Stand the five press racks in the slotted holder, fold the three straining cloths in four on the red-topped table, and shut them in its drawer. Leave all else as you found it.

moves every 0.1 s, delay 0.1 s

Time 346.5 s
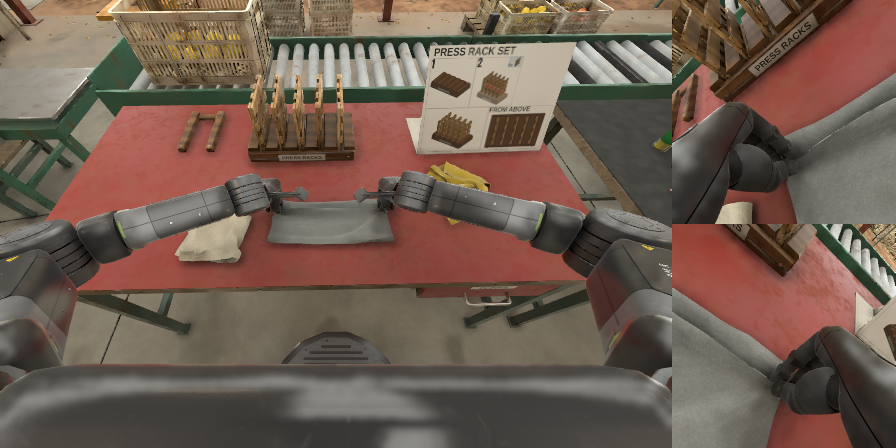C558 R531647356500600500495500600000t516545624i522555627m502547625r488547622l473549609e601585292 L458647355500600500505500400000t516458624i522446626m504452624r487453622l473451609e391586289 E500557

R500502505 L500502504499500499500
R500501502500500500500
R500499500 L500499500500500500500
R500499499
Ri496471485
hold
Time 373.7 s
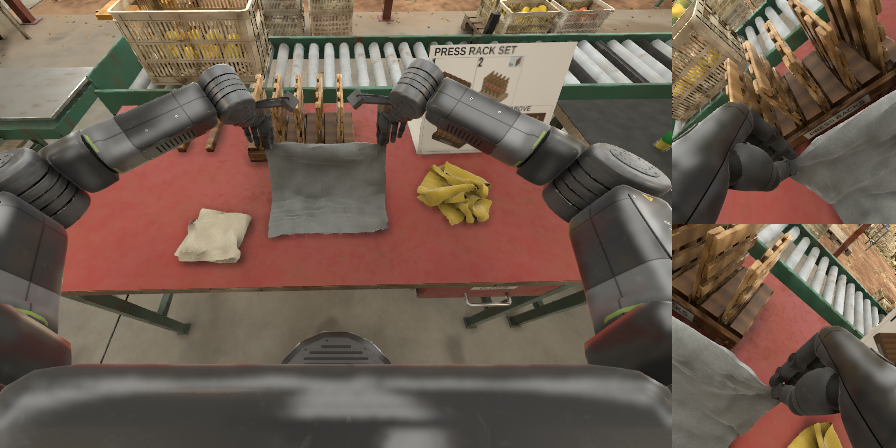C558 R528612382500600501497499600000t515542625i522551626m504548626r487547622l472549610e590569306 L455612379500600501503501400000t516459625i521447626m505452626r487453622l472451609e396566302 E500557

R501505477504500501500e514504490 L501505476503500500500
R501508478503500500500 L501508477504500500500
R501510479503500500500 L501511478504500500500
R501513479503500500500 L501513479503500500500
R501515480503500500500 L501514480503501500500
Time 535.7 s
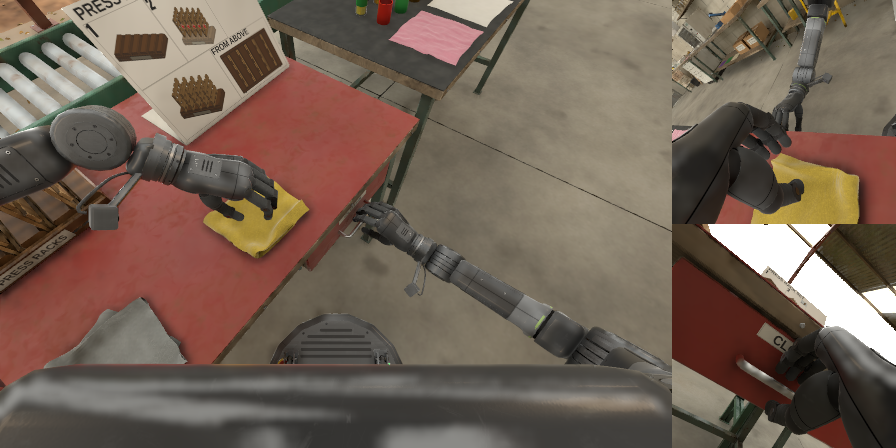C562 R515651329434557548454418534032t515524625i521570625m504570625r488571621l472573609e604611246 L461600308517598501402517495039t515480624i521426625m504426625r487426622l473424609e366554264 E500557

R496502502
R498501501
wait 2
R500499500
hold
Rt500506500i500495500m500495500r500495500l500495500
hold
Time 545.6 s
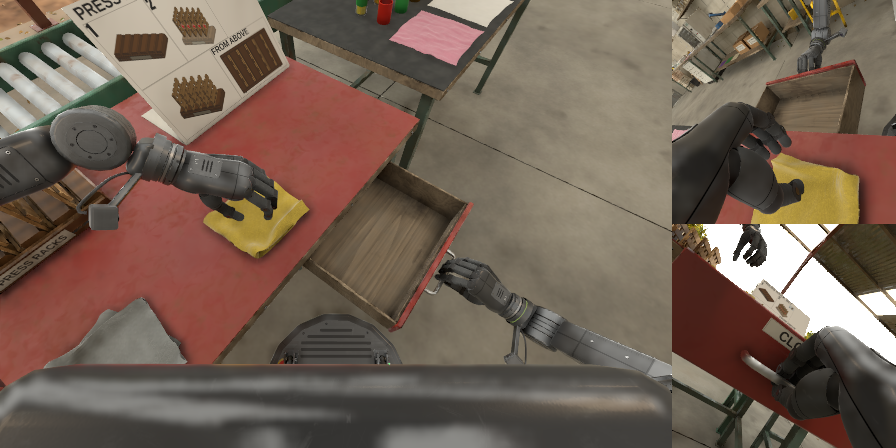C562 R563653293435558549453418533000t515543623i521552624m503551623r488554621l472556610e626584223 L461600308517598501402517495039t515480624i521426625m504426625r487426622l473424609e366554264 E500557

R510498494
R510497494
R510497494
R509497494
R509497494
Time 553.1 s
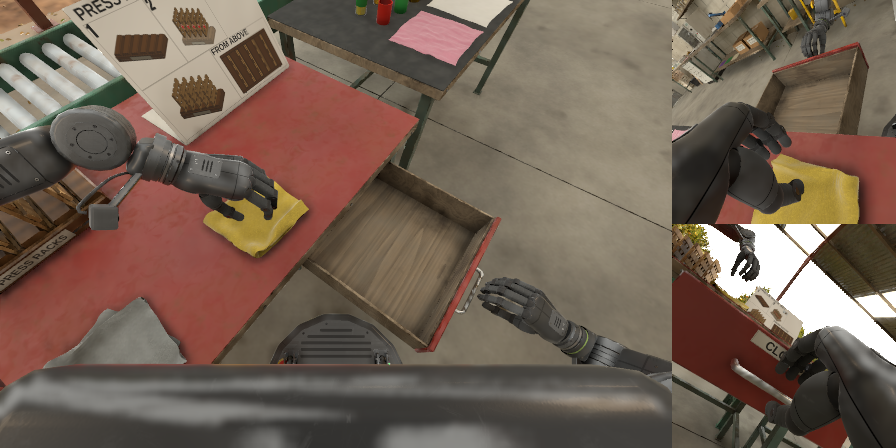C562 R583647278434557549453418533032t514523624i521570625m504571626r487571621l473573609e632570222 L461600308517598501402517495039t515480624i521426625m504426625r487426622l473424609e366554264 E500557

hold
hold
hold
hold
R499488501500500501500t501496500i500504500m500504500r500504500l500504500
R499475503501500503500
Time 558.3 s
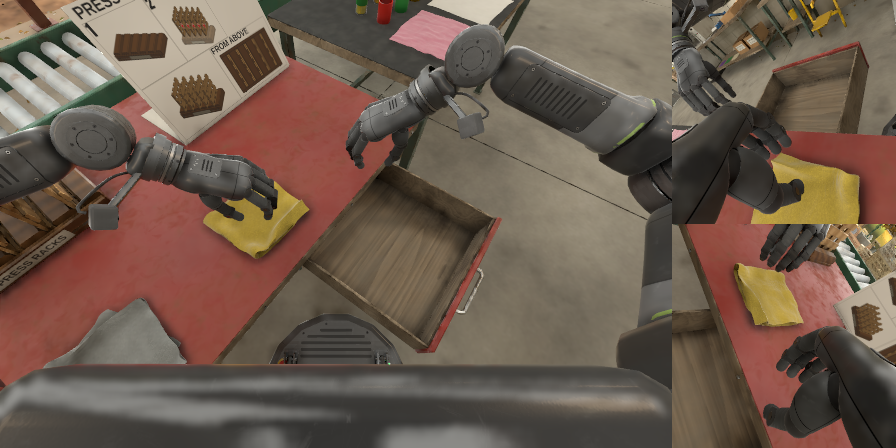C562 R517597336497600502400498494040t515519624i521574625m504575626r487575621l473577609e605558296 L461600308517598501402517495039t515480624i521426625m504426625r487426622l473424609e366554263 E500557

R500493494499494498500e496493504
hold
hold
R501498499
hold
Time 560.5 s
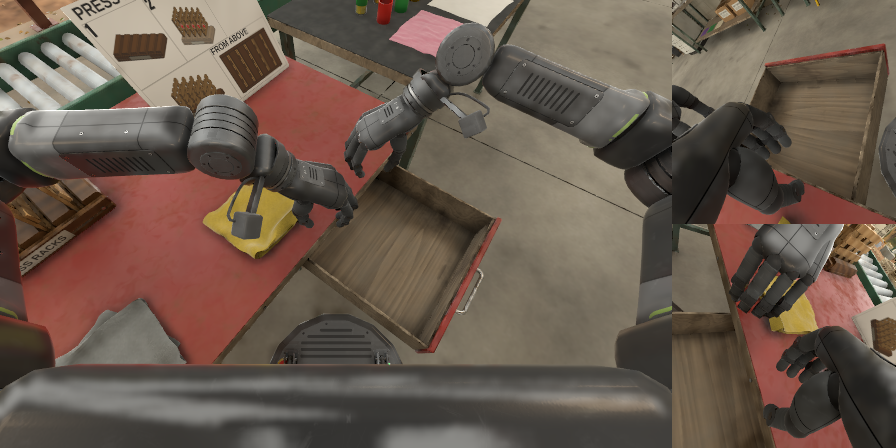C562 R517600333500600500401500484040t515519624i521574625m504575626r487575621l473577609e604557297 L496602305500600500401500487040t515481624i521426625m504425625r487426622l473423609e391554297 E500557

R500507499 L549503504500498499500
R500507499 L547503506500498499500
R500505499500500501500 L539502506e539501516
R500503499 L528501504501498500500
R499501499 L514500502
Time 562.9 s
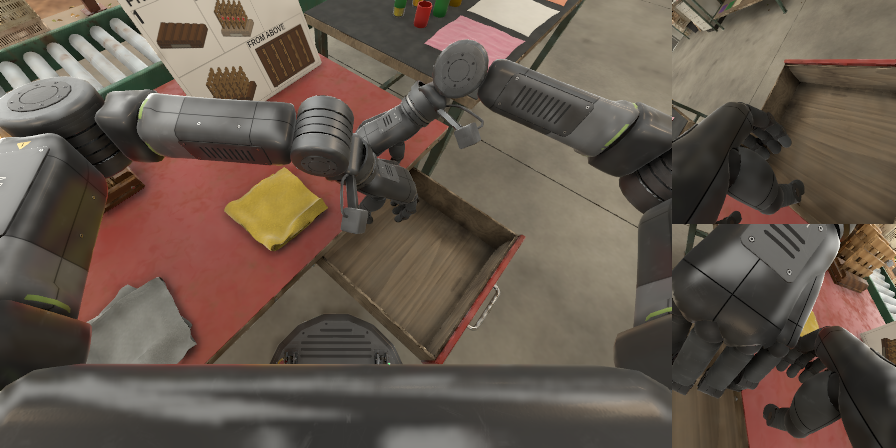C563 R517604333499600500401499484040t515519624i521574625m504575626r487575621l473577609e605560294 L520604308500600500401500483040t515481624i521426625m504425625r487426622l473423609e420556313 E500557

B500499570
B500499575
B500499578
B500499578
B500499576
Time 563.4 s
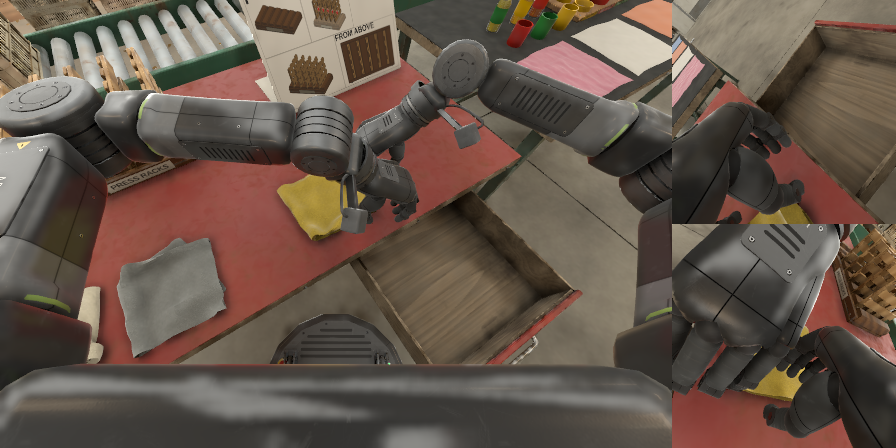C563 R517604333499600500401499484040t515519624i521574625m504575626r487575621l473577609e606560293 L520604308500600500401500483040t515481624i521426625m504425625r487426622l473423609e421556313 E500557

B500498575
B500498571
B500499563
B500500556
B500499548
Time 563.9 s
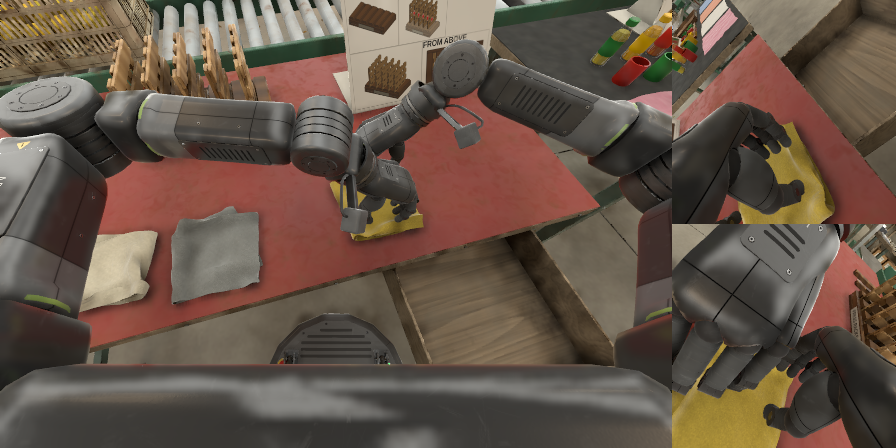C563 R517604333499600500401499484040t515519624i521574625m504575626r487575621l473577609e605560294 L520604308500600500401500483040t515481624i521426625m504425625r487426622l473423609e420556313 E500557

B500499539
B500500527
B500500516
hold
hold
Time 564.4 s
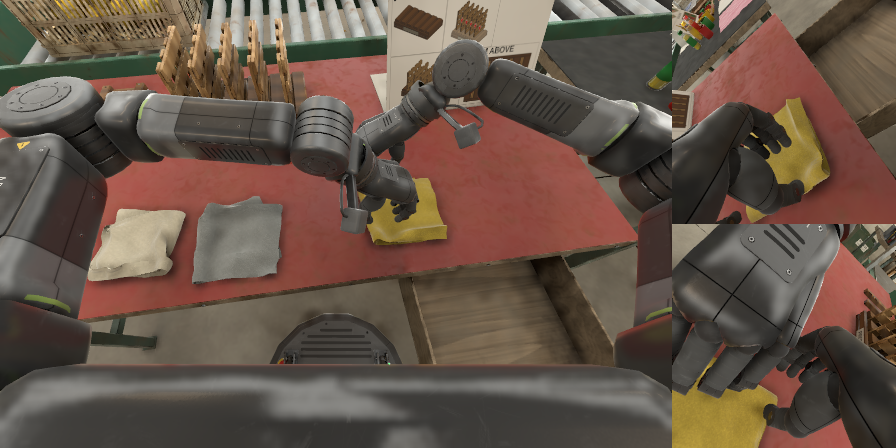C563 R517604333499600500401499484040t515519624i521574625m504575626r487575621l473577609e604560296 L521604308500600500401500483040t515481624i521426625m504425625r487426622l473423609e419556311 E500557

hold
hold
hold
R499503500 L499503499
R498509501 L499509499
R497515501 L499515500
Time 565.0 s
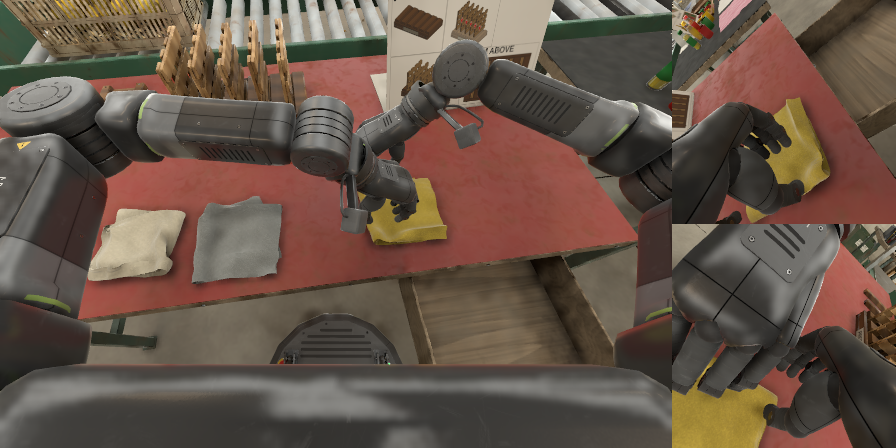C563 R517604333499600500401499484040t515519624i521574625m504575626r487575621l473577609e604560296 L520604308500600500401500483040t515481624i521426625m504425625r487426622l473423609e418556311 E500557

R497519502 L498519500
R497521502 L498521500
R497521502500499499500 L498521500
R497517502 L498517500
R498512501 L499512500
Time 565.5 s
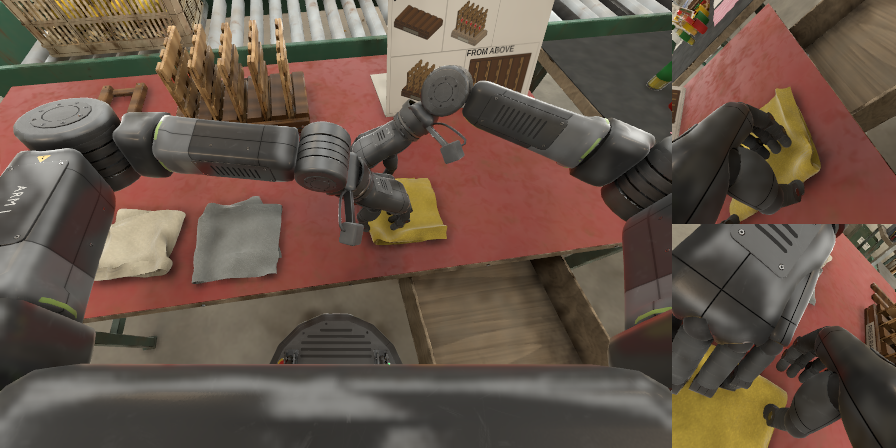C563 R516614334500600500401500483040t515519624i521574625m504575626r487575621l473577609e602565297 L520614309500600500401500483040t515481624i521426625m504425625r487426622l473423609e418562310 E500557

R499505501 L499506499
hold
R499499499
hold
hold
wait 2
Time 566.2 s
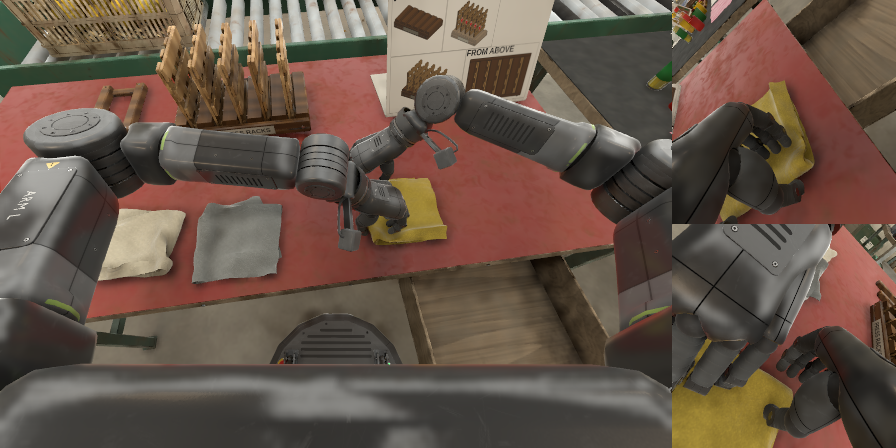C563 R515617335500600500401500483040t515519624i521574625m504575626r487575621l473577609e601566297 L520618309500600500401500483040t515481624i521426625m504425625r487426622l473423609e418564309 E500557

R499499499
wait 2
R500503499 L502503500500500499500
R501507499501500500500 L504507501
L503506500
hold
R499499499
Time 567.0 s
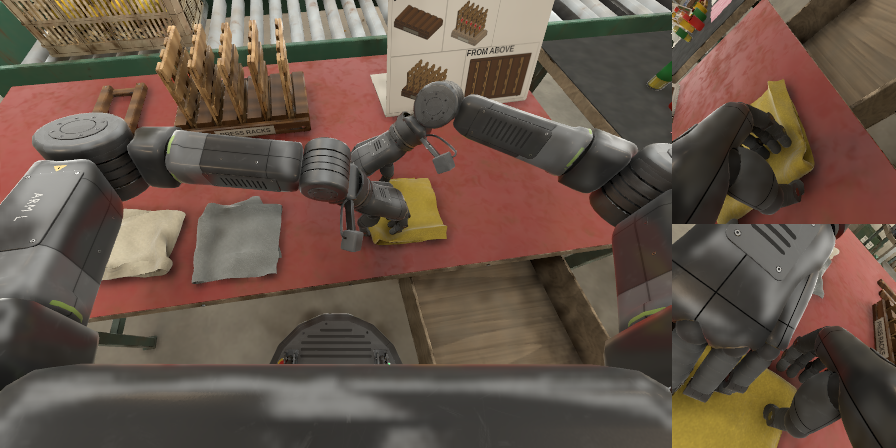C563 R516620335500600500401500483040t515519624i521574625m504575626r487575621l473577609e601568296 L521620309500600500401500483040t515481624i521426625m504425625r487426622l473423609e419566309 E500557

hold
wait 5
R500500499 L499501499
R500502499 L499502499
R500503500 L499503499
R499502500 L500502500
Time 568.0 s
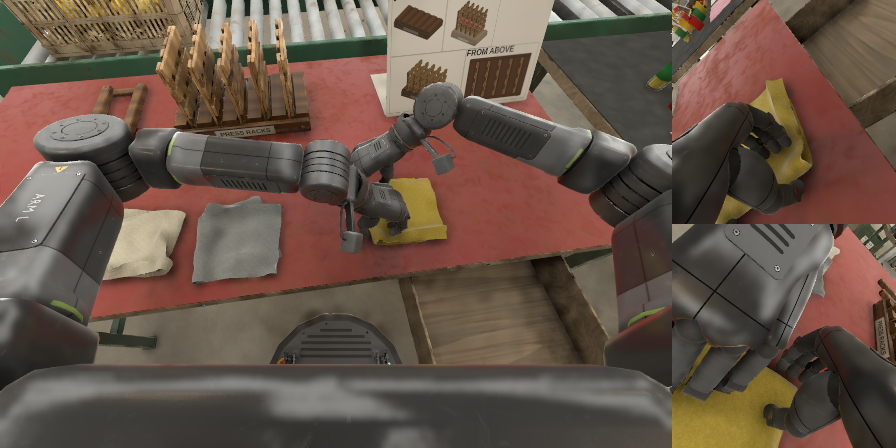C563 R516621335500600500401500483040t515519624i521574625m504575626r487575621l473577609e601568296 L521621309500600500401500483040t515481624i521426625m504425625r487426622l473423609e419567309 E500557

R499502499 L500502500
R499502499 L500502499
R499502499 L499502499i500499500
R500503499 L499502499
Li500499501
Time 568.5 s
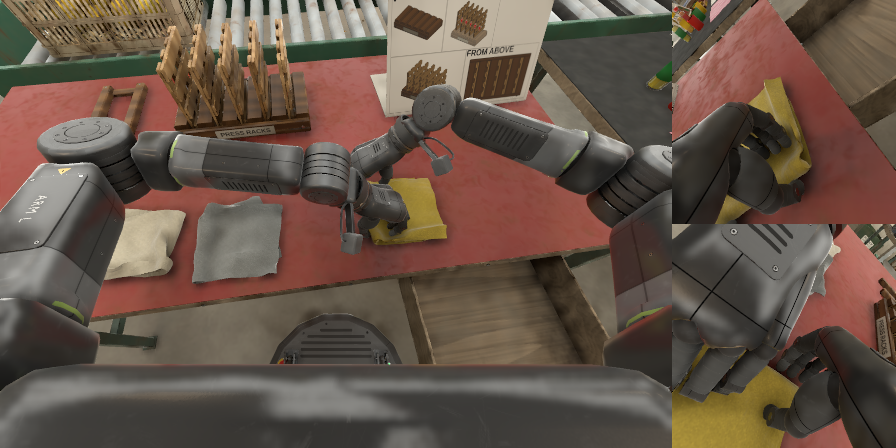C562 R516621335500600501401500483041t515519624i521574625m504575626r487575621l473577609e600568297 L521622309501600500401501483039t515481624i521427625m504426625r487426622l473423609e419567309 E500557

R500502499 L499502499i500499501m500500501
Li500498501
Rt500505500i500496500m500494499r500495500l500496500 Lt500495500i500504500m500504500r500506500l500505500
Li500505500m500505500
Ri500496500m500495500l500495500 Li500505500r500506500l500505500
Rt500505500i500496500m500496500r500495500l500495500 Lt500496500i500505500m500504500r500506500l500505500
Ri500496500m500496500l500495500 Li500505500m500504500r500506500l500505500
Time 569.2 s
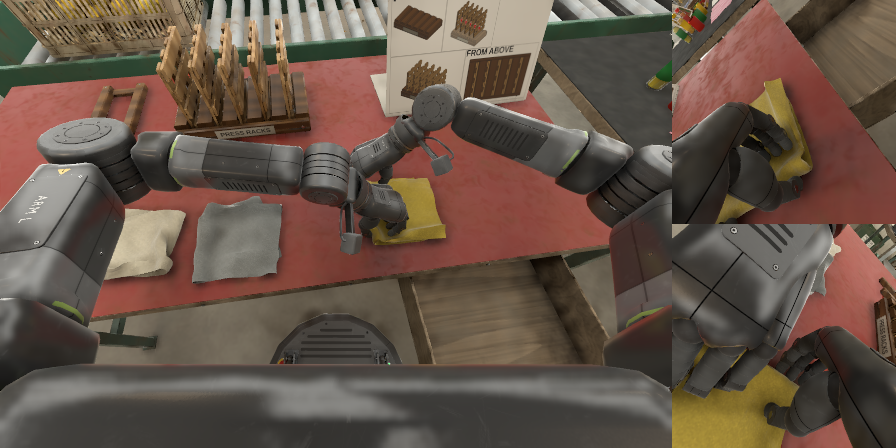C562 R516621335501600501401501483033t515521624i521570625m504569625r487570621l473573609e600568297 L521621309501600500401501483031t515476624i521430625m504430625r487431622l473428609e418568309 E500557

Rt500505500i500496500m500495500r500495500l500495500 Lt500497500i500505500m500504500r500506500l500505500
Rt500505500i500496500m500496500r500495500l500495500 Lt500496500i500505500m500504500r500506499l500505500
Rt500506500i500496500m500496500l500495500 Lt500496500i500505500m500504500r500506500l500505500
R499501499t500506500i500496500m500495500r500495500l500495500 L498502499t500496500i500506500m500504500r500506500l500505500
Rt500506500i500496500m500495500r500495500l500495500 Lt500496500i500506500m500504500r500505500l500505500
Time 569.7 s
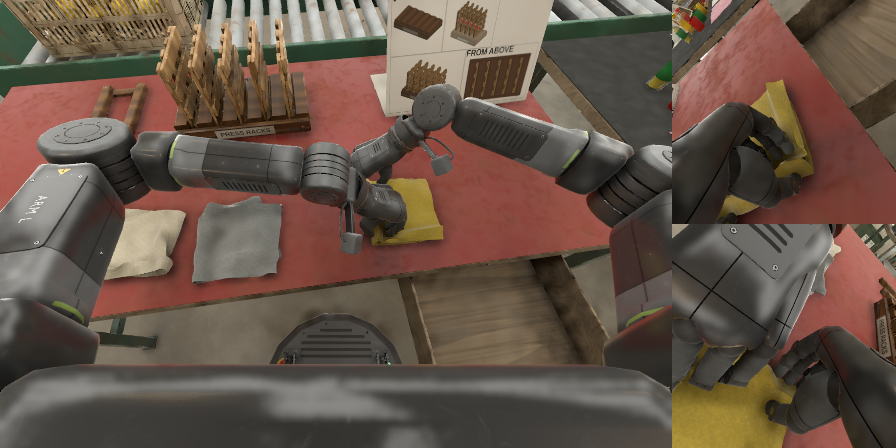C562 R516621335501600501401501483024t515524625i521564625m504563625r487563621l473565609e600568297 L521621309501600500401501483022t515472624i521436626m504435625r487440622l472436609e419568309 E500557

R499502498t501507500i500496500m500495500r500495500l500495500 Lt500495500i500506500m500505500r500506500l500505500
Rt500507499i500495500m500495500r500495500l500495500 L498502499t500495500i500507499m500505500r500506500l500505500
Ri500495500m500495500r500495500l500495500 Lt500494500i500503499m500505500r500506500l500505500
Rt501503499i500495500m500494500r500495500l500495500 Lt500493500m500505500r500506499l500505500
R500502499i500494500m500494500r500495500l500494500 Lt500492499m500505500l500505500
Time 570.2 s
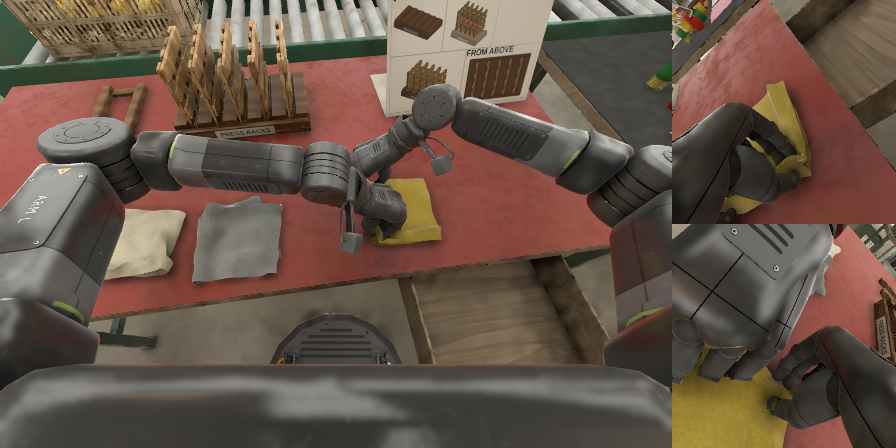C562 R516621335500600501401500483014t514529625i521559626m504557626r487556621l473557609e600568297 L521621309501600500401501483012t515469625i521441626m504442625r487449622l472444609e419567309 E500557

Ri500494500m500494500r500495500l500494500 Lt501497499m500506500l500505500
Ri500493499m500493499r500495500l500495500 L499502499t501498499m500506500l501504500
Rt500502500i500492499m500493499r501496500 Lt502486496i500505498m500503498r500496500l501498500
Rt500510498i499494498m500496498 Lt504468488i499513495m501506496
Rt502529490i498486494m501493496 Lt506455477i499521491m501510494l500497500
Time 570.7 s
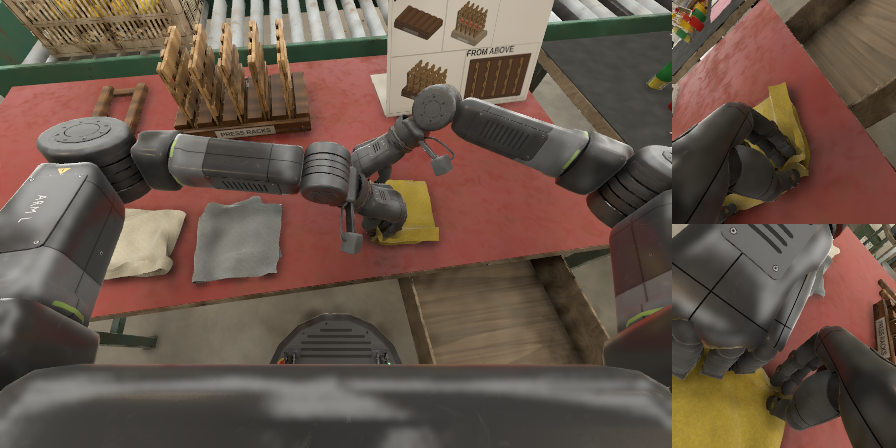C562 R515621335500600501401500483008t515528625i522552626m504550626r487548622l473550610e600568297 L521621309501600500401501483008t515467625i521443625m504446626r487452621l473450609e419567309 E500557

Rt505544479i497478489m501488493 L499501500t507457474i499521490m501512494
Rt506545475i497477487m501487492 Li500522490
Lr501501500l500501500
R500502499t505544475m500486492 L499502499
Ri497475486 Li499522489
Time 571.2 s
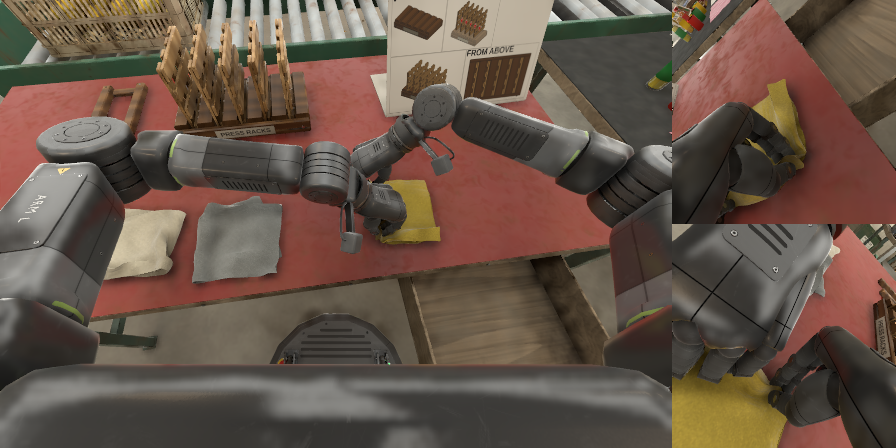C562 R516621335500600501401500483000t516535624i521549625m505548625r488547622l473549610e600568297 L521621309501600500401501483000t514459623i521444625m505445625r487448622l473447609e419567309 E500557

Lt507459475i498522489r500502500
Rt505543475
Ri497474485
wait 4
R501497499 L500497499
R503492499 L501491499
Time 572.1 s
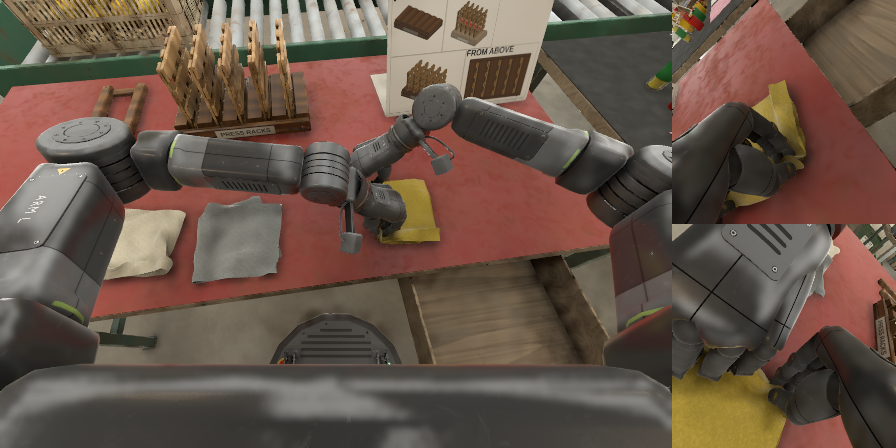C562 R516621335500600501401500483000t517536624i521550626m504547624r488547622l473549610e600568297 L521621309501600500401501483000t514459623i520444625m505445625r487448622l473448609e419567309 E500557

R505484499 L503483500m500513493
R505477499 L505478499499500501500
R505474499500501500500 L505475499
R505476499 L504475500
R504480499499500500500 L503479500
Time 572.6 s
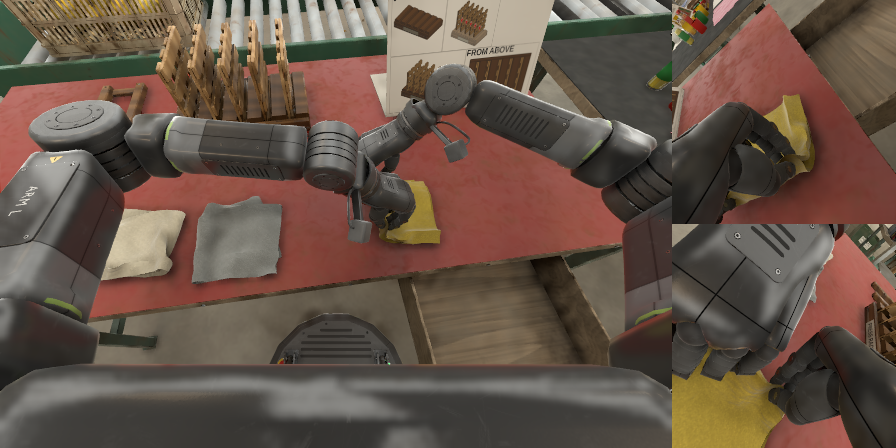C563 R518612335500600500401500484000t517537624i521550626m504546624r488547622l473549610e602565296 L523612309500600499401499483000t513459623i520444625m504445625r487448622l473448609e421563311 E500557

R503485500 L502485500
R502492500 L501492499
L500496499
hold
hold
hold
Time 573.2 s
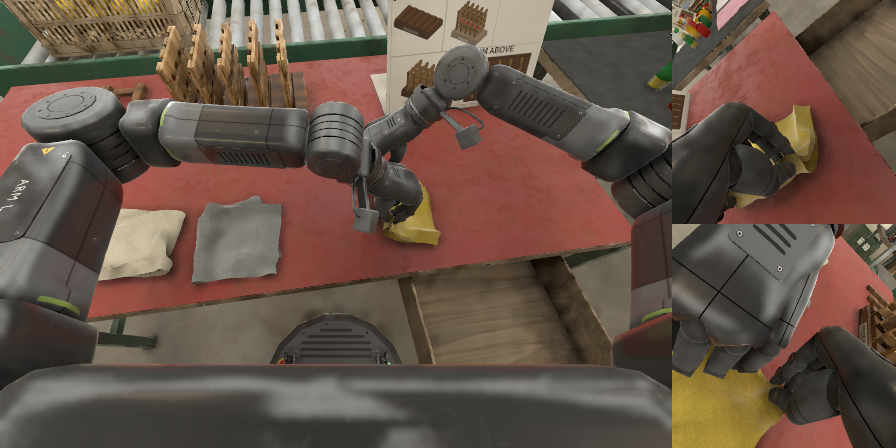C563 R520607335500600499401500483000t517537624i521550626m504546624r488547622l473549610e604563296 L524607309500600499401499483000t513459623i520444625m504445625r487448622l473448609e422559312 E500557

hold
R501493499 L501493500
R503486500 L503486500
R505477501 L506477500
R506472500e504484500 L506473500501500500500
R505469500 L505469500
R502469500 L502469500e503480502
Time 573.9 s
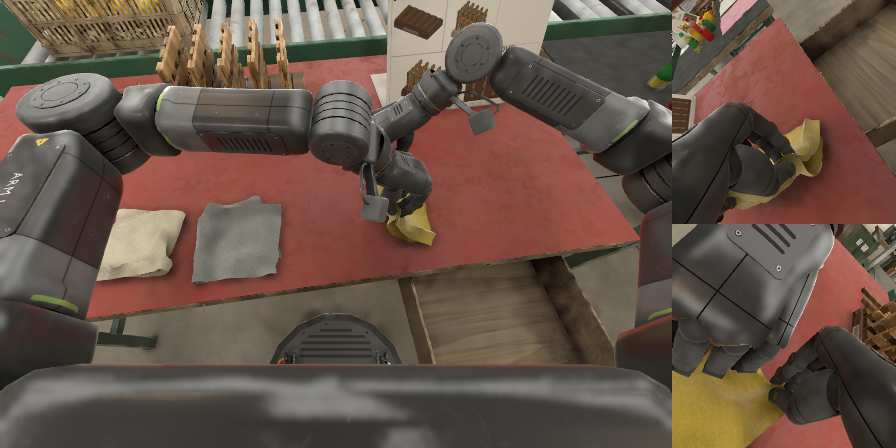C563 R521599335500600500401500483000t517537624i521550626m504546624r488547622l473549610e605559295 L526599310500600500401500483000t513459623i520444625m504445625r487448622l473448609e424555313 E500557

R499469499 L499468500e500480501
R497470499 L497469499e498481500
R496474499 L496474499
R496481499 L496481498
R497489498 L497490499
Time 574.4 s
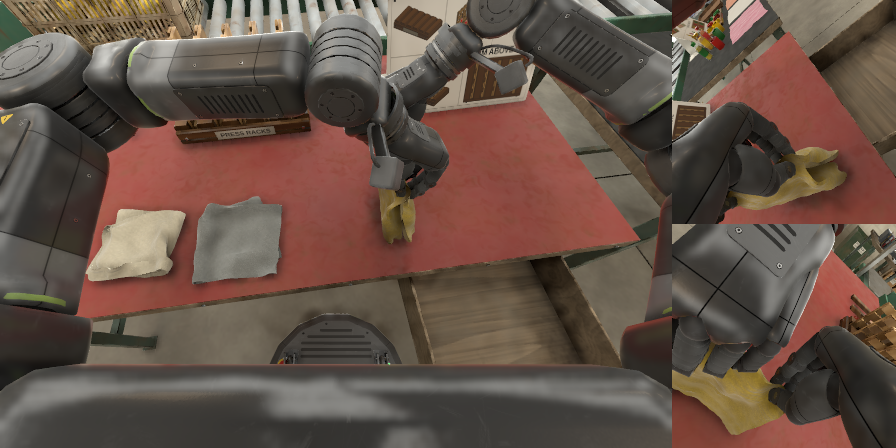C562 R522585336500600500401500483000t517537624i521550626m504546624r488547622l473549610e604552297 L526585310500600500401500483000t513459623i520444625m504445625r487448622l473448609e425546313 E500557

hold
R499499499
hold
hold
hold
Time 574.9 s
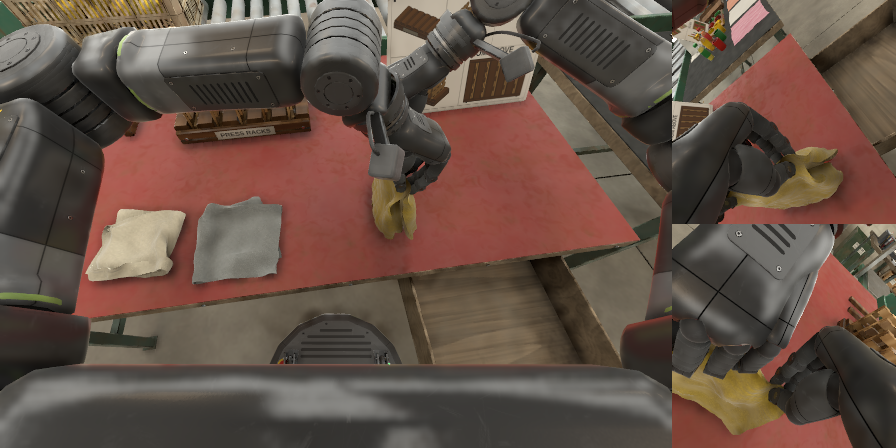C562 R521582336500600499401500483000t517537624i521550626m504546624r488547622l473549610e604551297 L526582310500600500401500483000t513459623i520444625m504445625r487448622l473448609e424544313 E500557

R499499499501500500500
hold
hold
hold
hold
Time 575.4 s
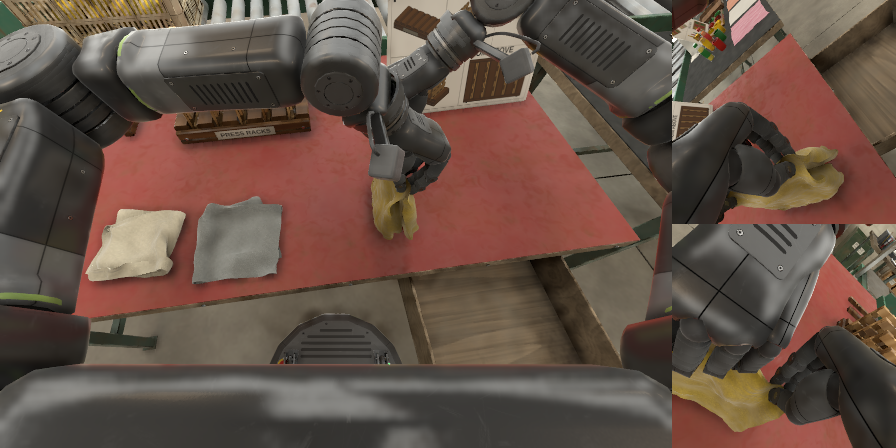C562 R521582336500600500401500483000t517537624i521550626m504546624r488547622l473549610e604551297 L526582310500600500401500483000t513459623i520444625m504445625r487448622l473448609e424544313 E500557

hold
hold
hold
hold
hold
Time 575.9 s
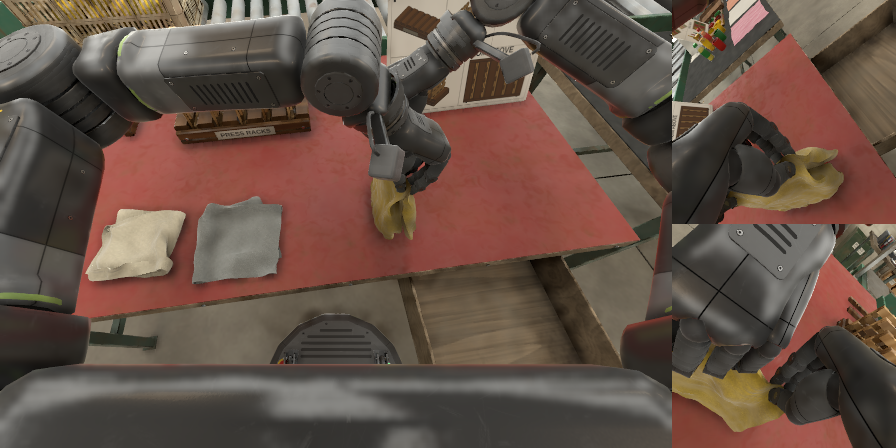C562 R521582336500600500401500483000t517537624i521550626m504546624r488547622l473549610e604551297 L526582310500600500401500483000t513459623i520444625m504445625r487448622l473448609e424544313 E500557

hold
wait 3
R500498500500501500500 L498498500500501499500
R501497501500504500500 L497497501500504499500
R502495503500507500500 L495495503500506500500
R502494504500508500500 L495494504500508500500
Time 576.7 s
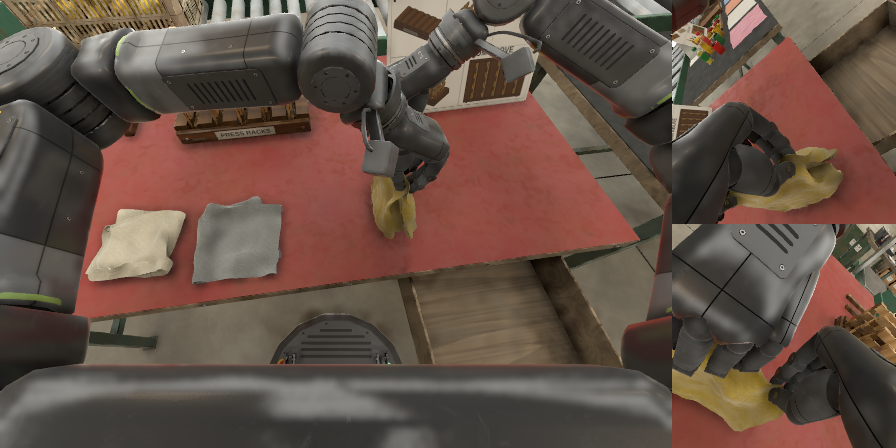C562 R522582336500600500401500487000t517537624i521550626m504546624r488547622l473549610e604551297 L525582310500600500401500487000t513459623i520444625m504445625r487448622l473448609e424545313 E500557

R503494505500509500500 L495494505501509500500
R503494505501509500500 L494494505501510500500
R503494504501509500500 L494494504500510500500
R503493504501510500500 L494494505500509500500
R503494504500510499500 L494494505500509500500
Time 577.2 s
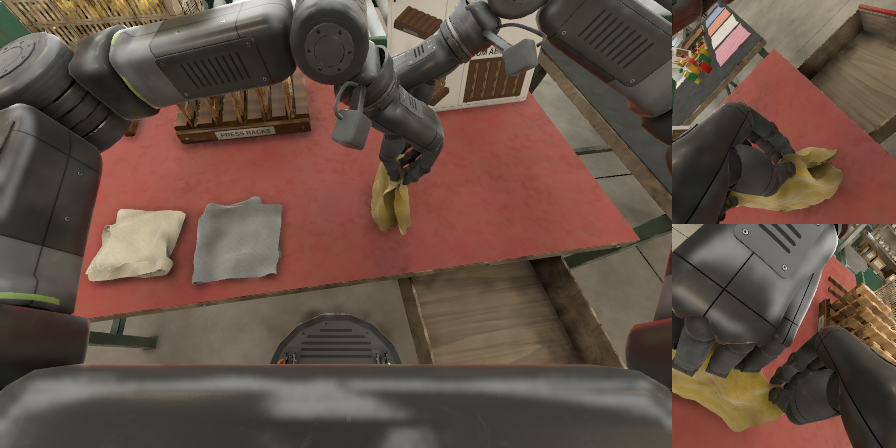C562 R524579339500600501400499503000t517537624i521550626m504546624r488547622l473549610e606549295 L523579313500600500400500503000t514459623i520444625m504445625r487448622l473448609e423546313 E500557

R503494504500509499500 L495494504500509500500
R502495504500507500500 L495495503500508500500
R501496503500505500500 L497496502500506500500
R500497501500503500500 L498498501
hold
